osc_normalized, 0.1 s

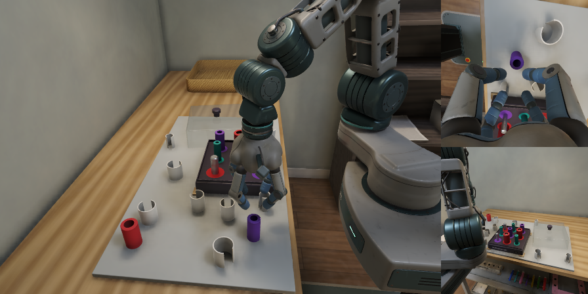R 373 27 112, 0 -1 -100, 79 -62 1, 47, tips 0 -33 158, 33 0 158, 0 33 158, -33 0 157. Base. Camera 370 536 552, 12 -84 -52, -99 -12 -4

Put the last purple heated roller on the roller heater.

[0.006, 0.055, -0.026, -0.001, 0.005, 0.019, 0.41, 0.000, 0.000, 0.000, 0.000, 0.000, 0.000, 0.000, 0.000, 0.000, 0.000, 0.000, 0.000, 0.000, 0.000, 0.000]
